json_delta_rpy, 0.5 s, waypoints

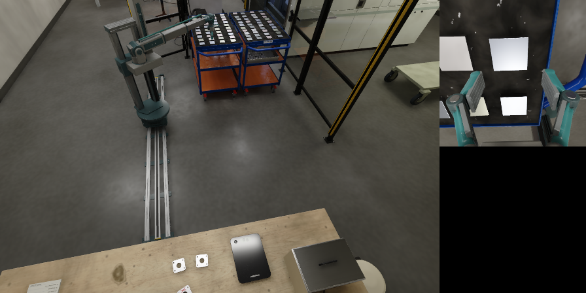R 174 936 41, 0 0 -100, 84 -54 0, 75. Base. Camera 2226 -867 1263, -46 43 -78, 69 73 0

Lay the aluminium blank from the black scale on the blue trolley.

{"arm": {"position": {"x": 4.5, "y": -21.5, "z": 61.8}, "grip": 1.00}, "base": {"forward": 0.2, "left": -0.1, "turn_left": 0.0}}
